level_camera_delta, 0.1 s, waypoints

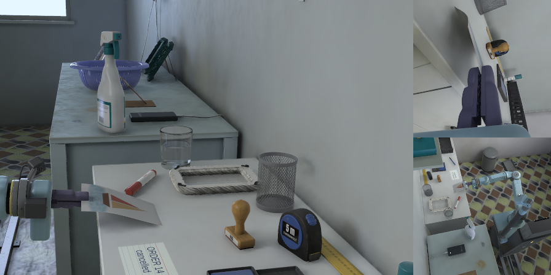R -215 362 875, 97 8 23, 11 -99 -13, 1. Base. Camera 1207, 1 26 96, 100 -3 0

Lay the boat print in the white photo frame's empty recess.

R509436511533504512499 B499500500
